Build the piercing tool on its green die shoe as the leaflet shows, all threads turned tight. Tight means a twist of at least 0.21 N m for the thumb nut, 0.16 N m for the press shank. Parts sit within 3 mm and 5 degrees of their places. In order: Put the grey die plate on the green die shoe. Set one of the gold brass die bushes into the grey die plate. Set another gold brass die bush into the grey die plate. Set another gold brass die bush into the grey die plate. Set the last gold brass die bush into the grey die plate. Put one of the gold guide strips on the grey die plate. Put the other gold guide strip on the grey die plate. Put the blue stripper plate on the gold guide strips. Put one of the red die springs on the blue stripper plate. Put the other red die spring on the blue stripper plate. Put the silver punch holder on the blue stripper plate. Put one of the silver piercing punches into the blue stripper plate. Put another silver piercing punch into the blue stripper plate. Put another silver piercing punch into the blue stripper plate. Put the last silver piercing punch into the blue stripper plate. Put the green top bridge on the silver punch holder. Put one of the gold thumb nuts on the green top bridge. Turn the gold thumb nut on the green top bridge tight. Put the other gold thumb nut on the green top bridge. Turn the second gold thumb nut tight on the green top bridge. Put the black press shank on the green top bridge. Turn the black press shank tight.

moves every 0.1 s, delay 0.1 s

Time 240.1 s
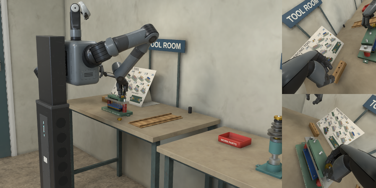C512 R466621794500600500529500596018t518530623i525562623m506567624r486543556e511515721 L418599870500600500402500479018t517471624i525436625m506436625r487460567e327586819

Rt502512497i500496499m500493498
Rt500499500i500501500m500501500
R502500500
Rt501499500i500502500m500502500
Rt501499500i500502500m500502500
Rt500495500i500505500m500505500r500500501
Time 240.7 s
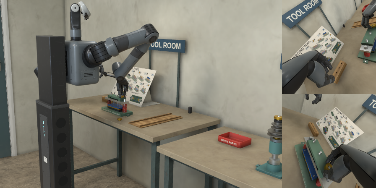C512 R467621794500600500531500595023t517527624i525564624m506569625r486543556e511515721 L418599870500600500402500479018t517471624i525436625m506436625r487460567e327586820

Rt500490500i501511501m500507500r500499505
Rt499491500i501511501m500505500r500497507
Rt499496500i501506501m500501500r500498507
Ri500501500r500499505
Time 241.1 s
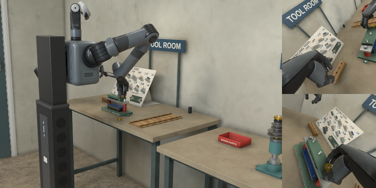C512 R467621794500600500531500595039t518519624i526574625m506575625r487542561e511515721 L419599870500600500402500479018t517471624i525436625m506436625r487460567e327586820

Rm500499500r500500503
hold
R500499500r500500501
hold
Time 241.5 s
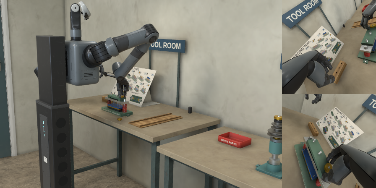C512 R467621794500600500531500595040t517519624i526575625m506574625r487541566e511515721 L418599870500600500402500479018t517471624i525436625m506436625r487460567e327586820

hold
hold
R500487499e496487496
R500474498500499500500e493477489
R499466493500492500500e493470475
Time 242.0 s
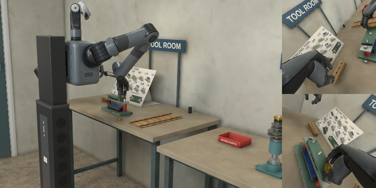C512 R467619794500600500531500595040t517519624i526575625m506574625r487541566e510513720 L419599870500600500402500479018t517471624i525436625m506436625r487460567e327586819

R499466485500484500500e494470462
R500484475500472500500e500485456
R501506467500462500500e507503457
R502520462500457500500e508511464
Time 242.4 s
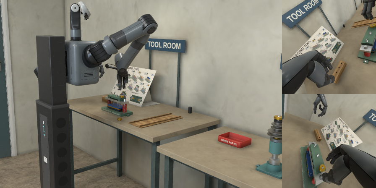C512 R467607788500600500506500600040t517519624i526575625m506574625r487541566e508503706 L418599870501600500402501479018t517471624i525436625m506436625r487460567e327586820

R502525461500455500500
R500526460499455500500
R500526461499455500500
R501528463499458500500e508519502
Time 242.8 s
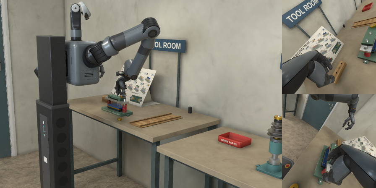C512 R467616771500600501444499583040t517519624i526575625m506574625r487541566e511508694 L419599870500600500402500479018t517471624i525436625m506436625r487460567e327586820

R501532466499462499500e512529502
R503539474498473499500e514538504
R502543485498484500500e513543507
R501535493499492500500e509536505
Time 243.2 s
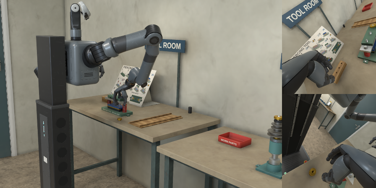C512 R467629757500600501409500542040t517519624i526575625m506574625r487541566e516519693 L418599870500600500402500479018t517471624i525436625m506436625r487460567e327586819

R500523498e505525501
R500512500e502515500
R500506499e501508498
Re500503499
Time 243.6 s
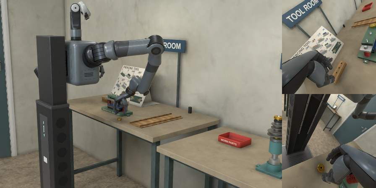C512 R467640756500600500406500535040t517519624i526575625m506574625r487541566e519531695 L418599870500600500402500479018t517471624i525436625m506436625r487460567e327586819

R500500500
hold
hold
R497508497
R495515493t500503500i500497500m500497500
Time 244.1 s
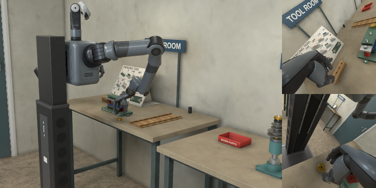C512 R468641756500600500406500535040t517519624i526575625m506574625r487541566e519531694 L418599870500600500402500479018t517471624i525436625m506436625r487460567e327586820

R496517494t500505500i500495500m500495500
R498515498t500505500i500495500m500495500
R500510500t500505500i500495500m500494500
R500505500t500504500i500495500m500494500
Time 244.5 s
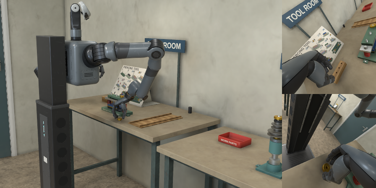C512 R466647754500600500406500535032t517522624i526570625m506570625r487541566e519536695 L418599870500600500402500479018t517471624i525436625m506436625r487460567e327586820

R500502500t500504500i500495500m500494500
Rt500504500i499495500m500494500
Rt500504499i500498499m500498499
Rt501514496i500494498m500495497r500500498
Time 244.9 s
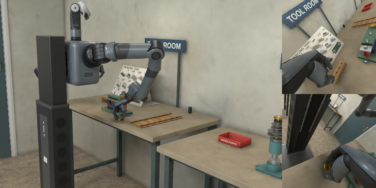C512 R466649754500600500406500535024t517525624i525566625m506564625r487541566e519537696 L418599870500600500402500479018t517471624i525436625m506436625r487460567e327586820

R500501500t503524492i499490496m500491495r500500497
Rt503526491i499488496m500489495
Ri499486496m500488495r500500497
Rr500500497
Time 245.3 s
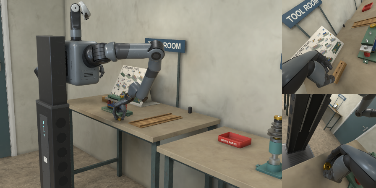C512 R466649754500600500406500535020t517528623i525566624m506564624r487541564e519537696 L418599870500600500402500479018t517471624i525436625m506436625r487460567e327586820

hold
Rr500500497
L499500499
R500498499 L493500494
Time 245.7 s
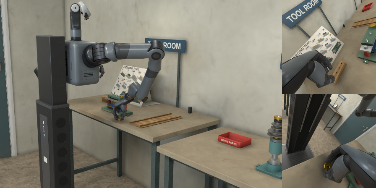C512 R466649754500600500406500535020t516528623i525566625m506563624r487541560e519537696 L418599870500600500402500479018t517471624i525436625m506436625r487460567e327586820

R500494499r500501498 L486500489
R499483500 L481499484
R498471502500499500500e498481491 L478499482
R497459508500495500500r500501498e497477492 L481500485
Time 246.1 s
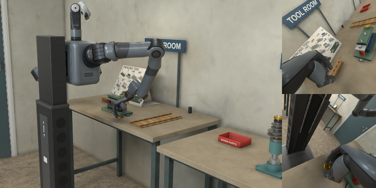C512 R466644754500600500406500535020t517528623i525566625m506563624r487542558e519535695 L412599865501600501402501479018t517471624i525436625m506436625r487460567e324587814

R496454515500491500500 L487500489
R494459523499487500500 L493501495
R493469530499483500500 L497501499
R492478533499481500500
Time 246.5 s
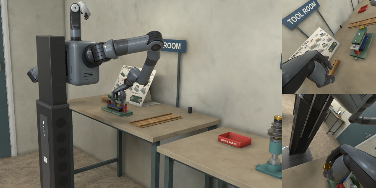C512 R464626761500600500402500520020t517528623i525566625m506563624r486542556e518525696 L407599861501600501402501479018t517471624i525436625m506436625r487460567e320588807

R491482533500481500500 L500500500
R491483532500482500500
R492484531500482500500
R491484531500482500500
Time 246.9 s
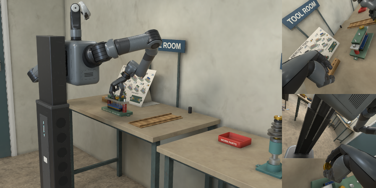C512 R460618776500600499400500491020t517528623i525566625m506563624r486542556e515523713 L407599861500600500402500479018t517471624i525436625m506436625r487460567e320588806

R491484532500482500500
R491484532500482500500
R491484532501481500500
R492484531501481500500
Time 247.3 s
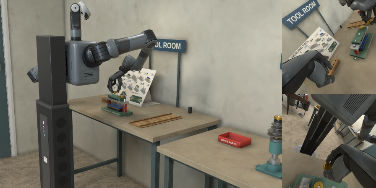C512 R456611790500600499407500464020t517528623i525566625m506563624r486542556e510523730 L407599861500600500402500479018t517471624i525436625m506436625r487460567e320588806

R492484531500482500500
R492484532500482500500
R492484532500482499500
R491488532500482499500
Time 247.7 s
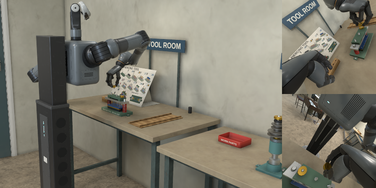C512 R453604804500600500421499439020t517528623i525566625m506563624r486542556e500525745 L407599861500600500402500479018t517471624i525436625m506436625r487460567e320588806

R491494531500482500500
R493511526501484500500
R495527520501488499500
R498530512500493499500
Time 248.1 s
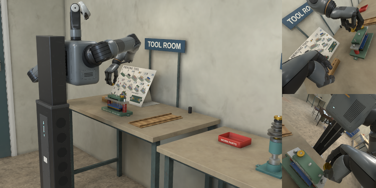C512 R449605816499600500439499421020t517528623i525566625m506563624r486542556e486530758 L407599861500600500402500479018t517471624i525436625m506436625r487460567e320588806

R500524504
R501514500501500500500
R501506499
hold
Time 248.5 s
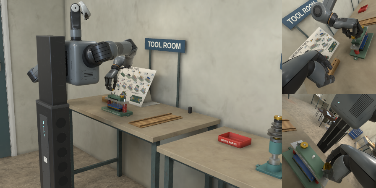C512 R449614818500600500442500419020t517528623i525566625m506563624r486542556e480538762 L407599861500600500402500479018t517471624i525436625m506436625r487460567e320588806

hold
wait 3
R500500500
hold
hold
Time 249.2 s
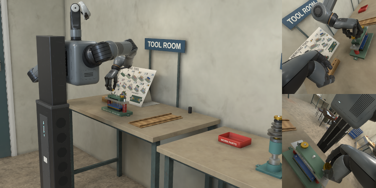C512 R449614818500600500442500419020t517528623i525566625m506563624r486542556e480538762 L407599861500600500402500479018t517471624i525436625m506436625r487460567e320588806

hold
R499502499
R497505499
R498508499
R499508500
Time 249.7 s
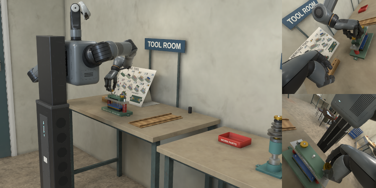C512 R448616818500600500442500419020t517528623i525566625m506563624r486542556e480539762 L407599861500600500402500479018t517471624i525436625m506436625r487460567e320588806

R500504500
hold
hold
hold
Rt503520494i499488496m500491497e497493501
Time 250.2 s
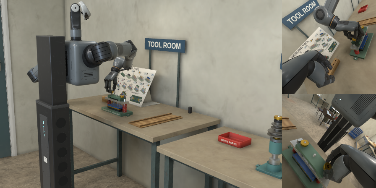C512 R448618818500600500442500419020t517528623i525566625m506563624r486542556e480540762 L407599861500600500402500479018t517471624i525436625m506436625r487460567e320588806

Rt503518495i499489497m500492498e493487503
R499500500t503516496m500493498e491486504
Rt503515496i499490497e492488503
R500501500t502514496i499491497m500494497e493490502
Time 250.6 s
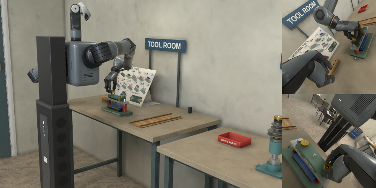C512 R448618818500600500442500419021t517528623i525566625m506563625r486542556e477536763 L407599861500600500402500479018t517471624i525436625m506436625r487460567e320589807

R500506500m500495498e496501502
R500507500t501513497e501507500
R500505500i499492498e501506500
R500502500500505500500e505503498
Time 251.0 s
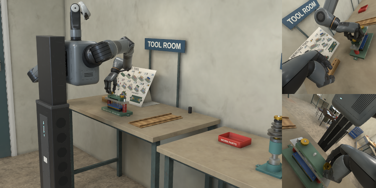C512 R448620818500600500442500419021t517527623i525566624m506563624r486542556e476535764 L407599861500600500402500479018t517471624i525436625m506436625r487460567e320588806

R500500500500516500500t501513497
R500500500500529500500
R500500500501542500500m500496499
R500500500501551501500
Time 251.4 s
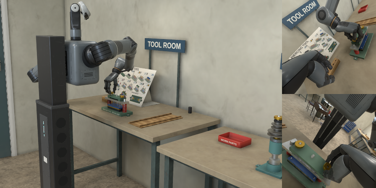C512 R448620818500600500424500435021t517527623i525565624m506563624r486542556e482534761 L407599861500600500402500479018t517471624i525436625m506436625r487460567e320588806

R500500500500553501500
R499500501500553501500e529480470
R499500501501553501500
R499500501501553500500
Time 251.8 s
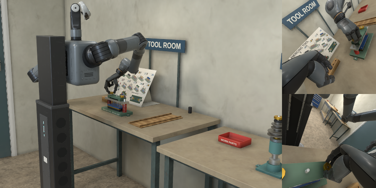C512 R448620818500600499400500507021t516527623i525565624m506563625r486542556e496527749 L407599861500600500402500479018t517471624i525436625m506436625r487460567e320588806

R498500501501553500500
R498500501501553501500
R497500502501553501500
R497500502500553500500
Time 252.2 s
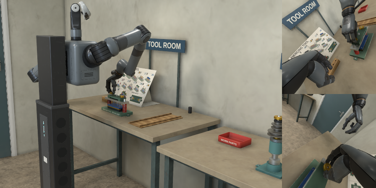C512 R448620818500600500436500577021t516526624i525564624m506563625r486542556e499515741 L407599860500600500402500479018t517471624i525436625m506436625r487460567e320588806

R497500502500553500500e461471519
R497500502500553500500t505514497i500495499
R497499502500553499500
R498500502501553499500e468500522
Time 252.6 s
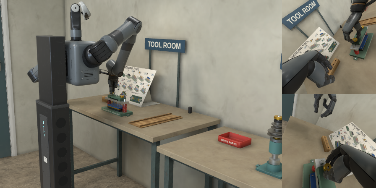C512 R448620818499600499512501599021t515526624i525564624m506563625r486542556e484503748 L407599861500600500402500479018t517471624i525436625m506436625r487460567e320588807

R498500501501552499500e495525519
R498500501500553500500e500533519
R499501501499553500500
R498500501499553500500
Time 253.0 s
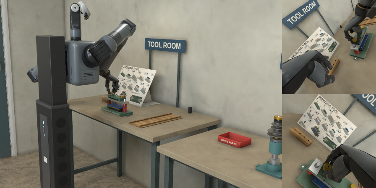C512 R448620818499600501580500560021t517527624i525565625m506563625r486542556e478510756 L407599861500600500402500479018t517471624i525436625m506436625r487460567e320588806

R498500502500553500500e487532517
R498501501500543500500e493532513
R499501501500522501500i499492498
R499501501
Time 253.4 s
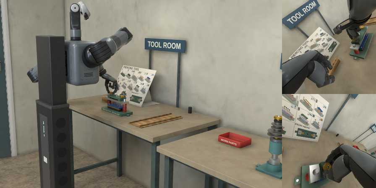C512 R448619818501600500600499490021t517527624i525566625m506563625r486542556e473522763 L406599861500600500402500479018t517471624i525436625m506436625r487460567e320588806

hold
hold
hold
Rt501510497i500494498
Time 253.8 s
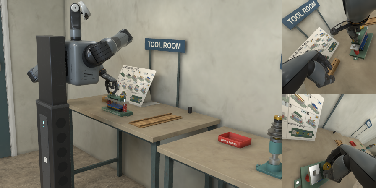C512 R448620818500600500599500485021t518527624i525566625m506563625r486542556e473523763 L407599861500600500402500479018t517471624i525436625m506436625r487460567e320588806

R499500501500500500500t500504499i500498499m500499499
Rt500499500i500501500m500501500
Ri500501500m500501500
Rt501498500i500501500m500502500
Rt501497500i500502500m500502500
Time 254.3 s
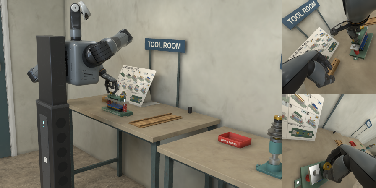C512 R448620818500600500599500485024t517526624i525568625m506565625r486542556e473523763 L407599861500600500402500479018t517471624i525436625m506436625r487460567e320588806

Rt500495500i500505500m500506500r500500501
Rt500493500i501508500m500511500r500499505
Rt499495500i501506500r500497506
Ri500503500m500505500r500498507
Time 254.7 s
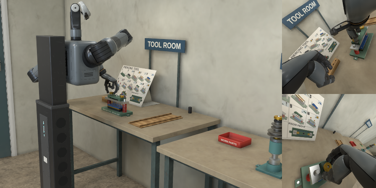C512 R448620818500600500599500485037t517520624i526574625m506574625r487542559e473523764 L407599861500600500402500479018t517471624i525436625m506436625r487460567e320588806

Rm500500499r500499506
hold
Rm500499500
Rr500500501
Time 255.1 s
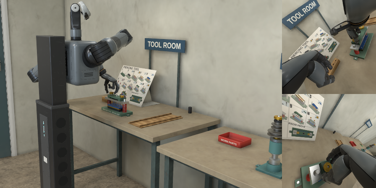C512 R448620818500600500599500485041t517518624i526575625m506575624r487540566e473523764 L407599861500600500402500479018t517471624i525436625m506436625r487460567e320588806

R500500499500499500500
R501500499500488500500
R502500500500474500500
R501500500500460500500
R500499500500450499500e518477483
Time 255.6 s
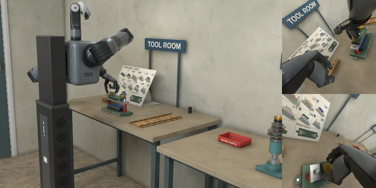C512 R448620818500600500600500504041t517518624i526575625m506575625r487540566e475521762 L407599861500600500402500479018t517471624i525436625m506436625r487460567e320588806

R500499500500447499500
R499500500500446500500e525482477
R499500500500445501500
R499500499500445500500e529493473
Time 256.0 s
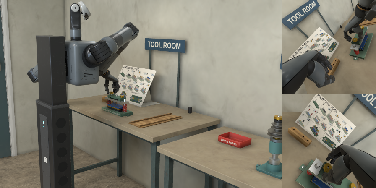C512 R448620818501600500568500573041t517518624i526575625m506575625r487540566e484512754 L407599861500600500402500479018t517471624i525436625m506436625r487460567e320588806

R500500499500445500500
R500500499500444501500e525503477
R501500500500445501500
R502501500500445500500
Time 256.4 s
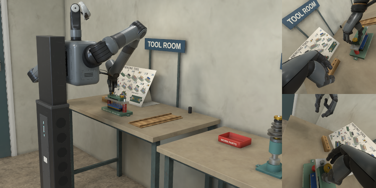C512 R447620818500600500491500600041t517518624i526575625m506575625r487540566e495511743 L407599861500600500402500479018t517471624i525436625m506436625r487460567e320588807

R502501500500445500500
R502500501500445500500
R501500501499446500500
R501500501499446500500
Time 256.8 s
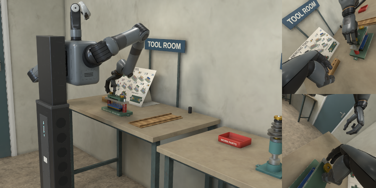C512 R447620818501600501420500560041t517518624i526575625m506575625r487540566e497515743 L407599861500600500402500479018t517471624i525436625m506436625r487460567e320588806

R501500501499445500500
R500499501499445500500t500503500i500497500m500497500e478530528
R499499501499445500500t500505500i499494500m500494500e478538526
R500500501499447500500t500505500
